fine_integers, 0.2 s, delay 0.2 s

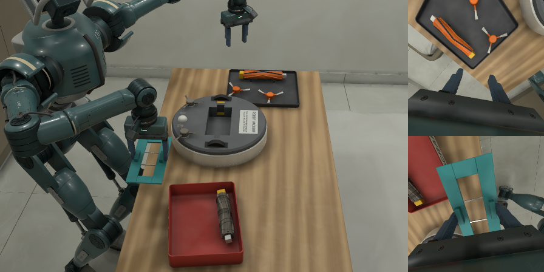R 441 -197 137, 0 0 -100, -94 -34 0, 83. L 435 479 170, -1 0 -100, -64 -77 1, 58. Base. Camera 1050 -1089 1036, -34 71 -62, 91 42 -3
44129,-19729,13715,25698,-18033,28,8290,43468,47939,17018,29513,-10683,-127,5762,0,0,0

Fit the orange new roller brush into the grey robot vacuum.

44143,-19747,13721,25700,-18037,17,7297,43667,48011,16818,29654,-10298,-140,5763,17,-38,-1
